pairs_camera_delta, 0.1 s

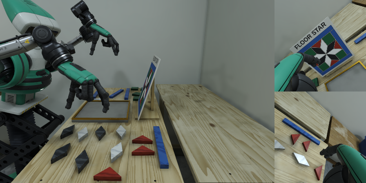R -152 45 526, -1 98 21, 99 4 -14, 96, tips 15 -12 123, 23 106 124, 6 106 125, -10 40 66, -21 39 60. L -160 -185 839, -1 96 27, -100 -1 0, 96, tips 15 12 123, 23 -106 124, 6 -106 125, -10 -40 66, -21 -39 60. Base. Camera 1155, 0 -96 -27

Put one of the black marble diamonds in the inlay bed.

R: position x=-7 y=+31 z=-14 rotation rx=+0.4 ry=+3.8 rz=+0.6 thumb thumb_x=+0 thumb_y=+0 thumb_z=+0 index index_x=+0 index_y=+0 index_z=+0 middle middle_x=+0 middle_y=+0 middle_z=+0 ring ring_x=+0 ring_y=+0 ring_z=+0 little little_x=+0 little_y=+0 little_z=+0 | L: position x=-2 y=+0 z=+0 rotation rx=+0.0 ry=+0.1 rz=-0.1 thumb thumb_x=+0 thumb_y=+0 thumb_z=+0 index index_x=+0 index_y=+0 index_z=+0 middle middle_x=+0 middle_y=+0 middle_z=+0 ring ring_x=+0 ring_y=+1 ring_z=+0 little little_x=+0 little_y=+0 little_z=+0 | base forward=+0 left=+0 turn_left=+0.0
